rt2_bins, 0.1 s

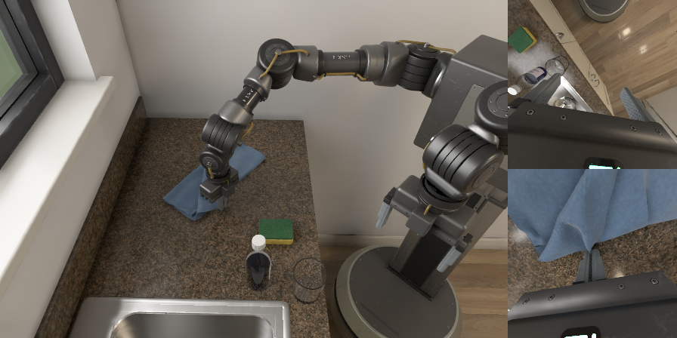R 580 -493 13, 0 0 -100, -100 -9 0, 2. L 527 -3 308, 0 0 -100, 0 100 0, 110. Camera 974 50 850, -49 -50 -72, -72 69 1

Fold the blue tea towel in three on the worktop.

0 128 128 128 128 128 128 255 128 128 128 128 128 128 0
